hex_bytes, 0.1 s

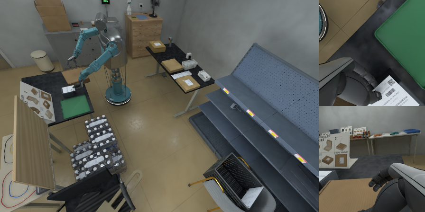R -974 1210 1474, 30 67 -68, -91 0 -41, 57, tips 16 9 125, 21 82 126, 4 81 126. L -857 1278 1150, -82 31 -48, -27 -95 -16, 7, tips 16 -37 125, 21 -59 125, 4 -57 125. Base. Camera 2104, 13 78 61, 99 -16 0

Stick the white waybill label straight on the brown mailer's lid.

7F88458018008008007CF80080E8008007E78008007E7800800800800800800800FFF7FA7ED800800815800800813801800800800
